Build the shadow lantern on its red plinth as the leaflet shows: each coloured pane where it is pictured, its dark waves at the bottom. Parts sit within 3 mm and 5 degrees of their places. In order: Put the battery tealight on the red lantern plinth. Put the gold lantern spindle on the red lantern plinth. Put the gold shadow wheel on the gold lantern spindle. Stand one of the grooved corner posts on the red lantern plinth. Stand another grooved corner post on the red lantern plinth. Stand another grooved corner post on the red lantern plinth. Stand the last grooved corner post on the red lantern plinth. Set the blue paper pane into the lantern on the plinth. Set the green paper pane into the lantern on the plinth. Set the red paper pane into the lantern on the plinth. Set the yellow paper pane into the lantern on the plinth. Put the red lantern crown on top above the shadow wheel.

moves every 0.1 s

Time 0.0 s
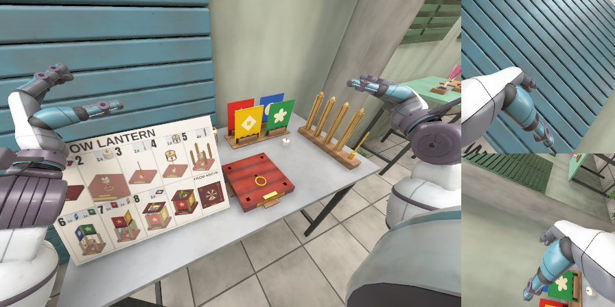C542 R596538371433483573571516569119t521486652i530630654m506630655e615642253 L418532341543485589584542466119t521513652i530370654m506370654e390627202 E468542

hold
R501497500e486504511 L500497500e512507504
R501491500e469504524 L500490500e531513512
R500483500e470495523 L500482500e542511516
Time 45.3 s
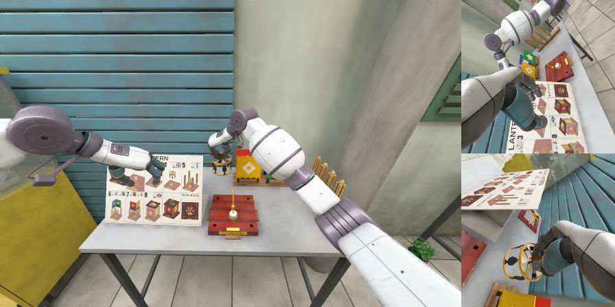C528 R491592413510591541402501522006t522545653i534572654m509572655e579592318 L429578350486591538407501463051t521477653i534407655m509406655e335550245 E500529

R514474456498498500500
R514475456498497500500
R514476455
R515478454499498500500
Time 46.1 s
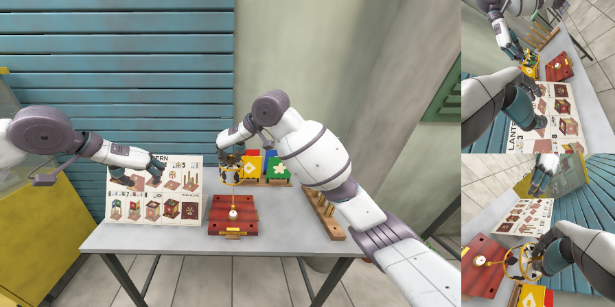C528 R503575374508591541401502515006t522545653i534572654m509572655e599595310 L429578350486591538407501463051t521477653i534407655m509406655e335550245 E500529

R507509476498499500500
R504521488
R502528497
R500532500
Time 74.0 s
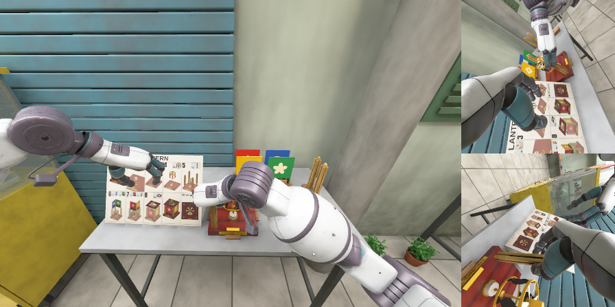C528 R485603352500574567400500500020t521536653i534577654m509577654e604617292 L429578350485591538407500463051t521477653i534407655m509406655e335550245 E500529

R500500500t500499500i500501500m500501500
R500499500t500497500i500503500m500503500
R500494497t500493500i500507500m500508500
R500489494t500490500i500510500m500511500
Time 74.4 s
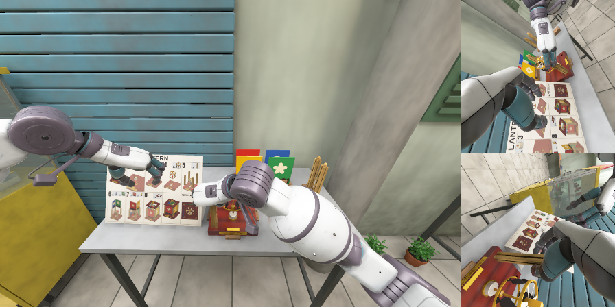C528 R485601351500574567400500499030t521532653i534582654m509583654e604617293 L429578350485591538407500463051t521477653i534407655m509406655e335550244 E500529

R500480488t500489500i500512500m500512500
R500473484t500492500i500510500m500509500
R499469482
R501470483
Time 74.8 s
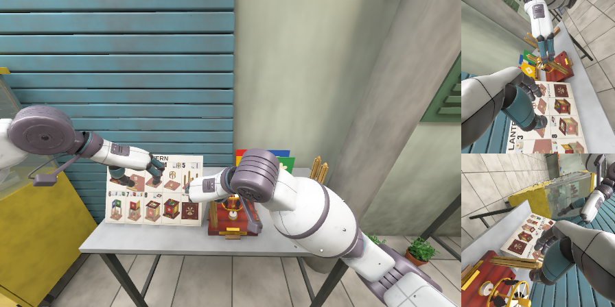C528 R485589344500574567400500499050t521523653i534594654m509594654e602613297 L429578350485591538407500463051t521477653i534407655m509406655e335550245 E500529

R510473488m500501500
R521478494t501499500
R534484502
R545489509
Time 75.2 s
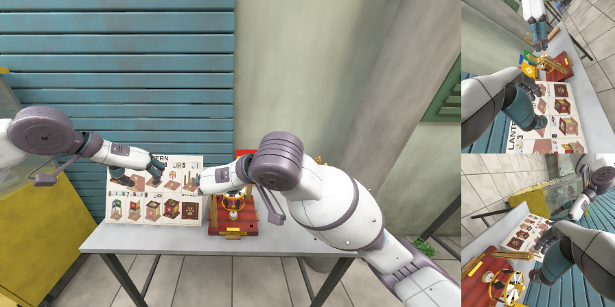C528 R494581342500574567400501500051t521522653i534594654m509594654e608607298 L429578350486591538407501463051t521477653i534407655m509406655e335550244 E500529

R550493513e542494476
R551496515
R550498517
R549500518
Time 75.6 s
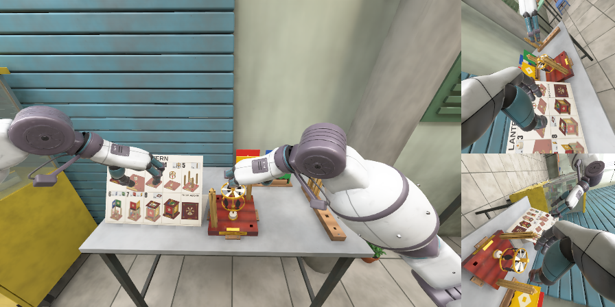C528 R515579348500574567400500499052t522522653i534594654m509594654e626604287 L429578350486591538407501463051t521477653i534407655m509406655e335550244 E500529

R549501519
R550501518
R550501519500501500500
R549502519e524494473
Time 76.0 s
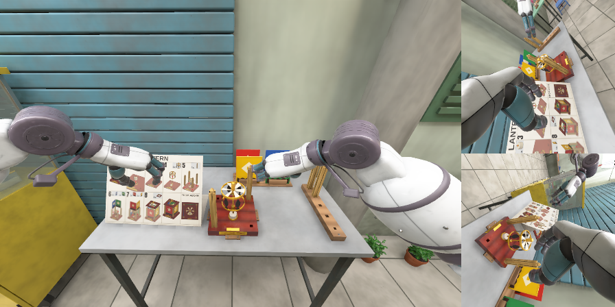C528 R537579357500575567400500499052t522522653i534594654m509594654e641599274 L429578350486591538407501463051t521477653i534407655m509406655e335550244 E500529

R548503520
R548504520
R548504521501501500500
R548504520
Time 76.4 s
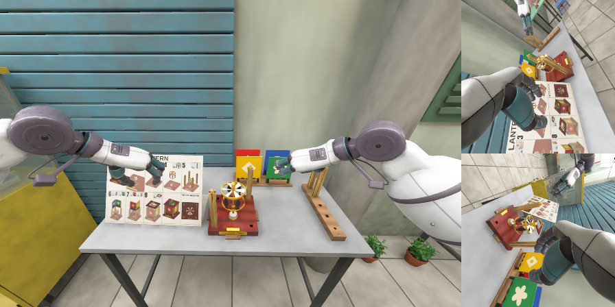C528 R560581367499574567400499500052t522522653i534594654m509594654e649596263 L429578350486591538407501463051t521477653i534407655m509406655e335550244 E500529

R548505520500501499500
R548505521
R548506522
R548506522500501500500
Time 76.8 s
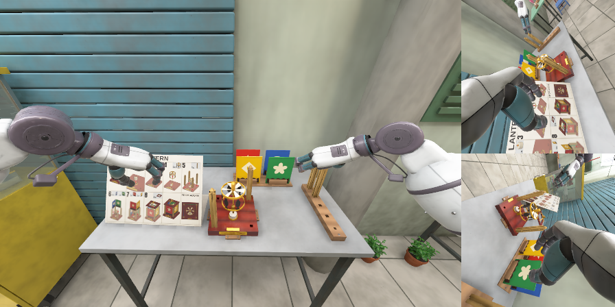C528 R582584376500575567400500500052t522522653i534594654m509594654e654593257 L429578350486591538407501463051t521477653i534407655m509406655e335550244 E500529

R547508521
R546509521
R543510520501501499500
R538511517
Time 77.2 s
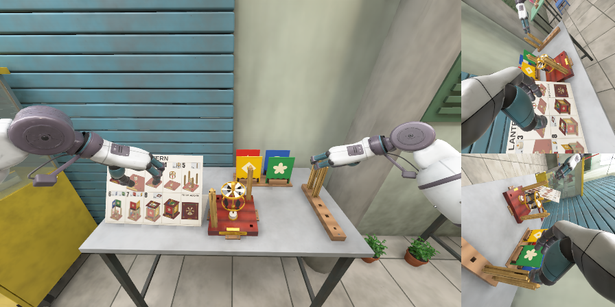C528 R601588385500574567400499500052t522522653i534594654m509594654e655592256 L429578350485591538407501463051t521477653i534407655m509406655e335550244 E500529

R526511512500501499500
R514510507
R505506503
hold
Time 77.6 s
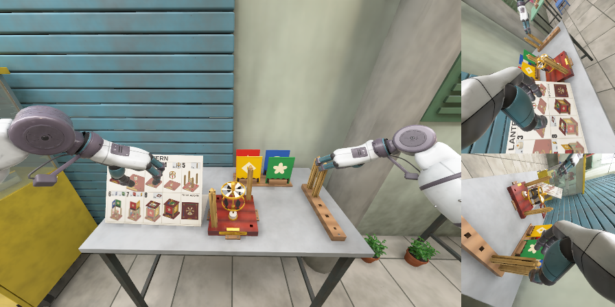C528 R607591388500574567400500501052t522522653i534594654m509594654e655593256 L429578350485591538407500463051t521477653i534407655m509406655e335550244 E500529

R500500500
hold
hold
hold
R499506502t500503500i500497500m500497500
